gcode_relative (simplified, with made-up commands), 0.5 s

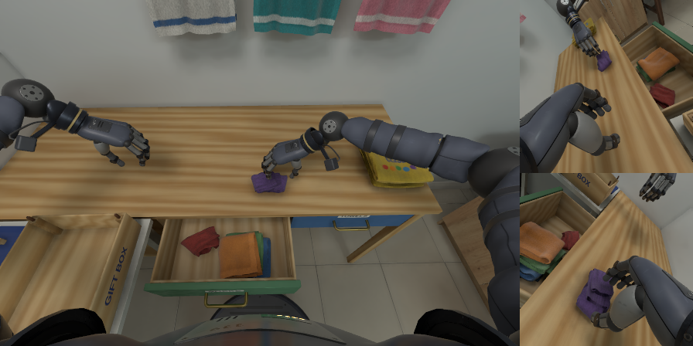R 508 -65 855, 0 7 -100, -2 100 7, 57, tips 15 10 124, 21 82 126, 4 83 125, -13 83 122, -28 85 109. L 484 349 952, -1 0 -100, -12 99 0, 40, tips 15 -19 124, 21 -74 125, 4 -74 125, -12 -75 122, -27 -77 109. Base. Head 0 54. Camera 123 0 1404, 58 0 -81, 0 -100 0

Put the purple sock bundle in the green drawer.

T1 G91 G1 X0.1 Y0.1 Z-7.2 A0.0 B0.0 C0.0 S56.7
T2 G91 G1 X-0.4 Y0.7 Z0.1 A0.0 B0.0 C0.0 S40.0
